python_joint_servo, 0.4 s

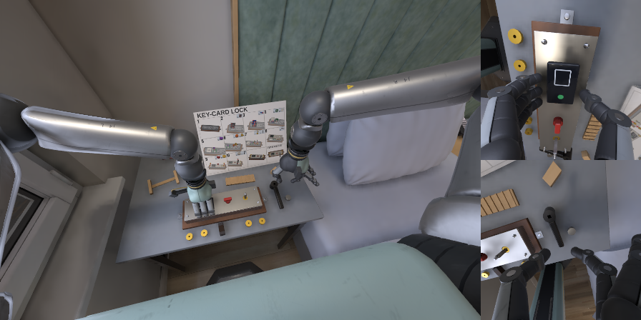R joints 121 49 -128 128 -68 7 -95, 419 -255 141, -1 -1 -100, -21 -98 1, 32, tips 0 -26 145, 23 103 129, 0 24 147, -23 102 129. L joints 101 19 -115 115 -65 1 4, 420 62 76, -2 -1 -100, 100 1 -2, 59, tips 0 40 144, 23 -38 146, 0 -38 146, -23 -38 147. Torso joints 650. Base. Camera 130 -16 657, 63 -13 -77, -20 -98 0
right.servo_j([2.104, 0.864, -2.241, 2.230, -1.180, 0.120, -1.651])
right.gripper.move(0.032)
right.move_thumb(0.000, -0.026, 0.145)
right.move_index(0.023, 0.103, 0.129)
right.move_middle(0.000, 0.024, 0.147)
right.move_ring(-0.023, 0.102, 0.129)
left.servo_j([1.764, 0.340, -2.014, 2.013, -1.139, 0.019, 0.073])
left.gripper.move(0.059)
left.move_thumb(0.000, 0.040, 0.144)
left.move_index(0.023, -0.038, 0.146)
left.move_middle(0.000, -0.038, 0.146)
left.move_ring(-0.023, -0.038, 0.147)
torso.move(0.650)
base.move(0.000, 0.000, 0.000)

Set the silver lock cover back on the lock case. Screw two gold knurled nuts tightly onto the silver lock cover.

right.servo_j([2.104, 0.863, -2.241, 2.229, -1.180, 0.120, -1.651])
right.move_index(0.023, 0.102, 0.129)
right.move_middle(0.000, 0.023, 0.147)
right.move_ring(-0.023, 0.103, 0.130)
left.servo_j([1.829, 0.360, -1.959, 2.050, -1.186, 0.092, 0.098])
left.gripper.move(0.060)
